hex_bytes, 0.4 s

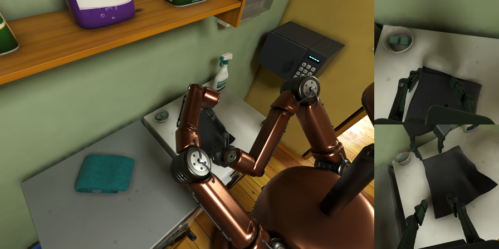R 158 790 445, -27 76 59, 92 2 39, 59. L 79 796 672, -22 90 37, 87 1 50, 86. Camera 842, 5 80 60, 100 -7 0

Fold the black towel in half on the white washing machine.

77E8138927FA7F67FC91C76673984E82581C7F3940
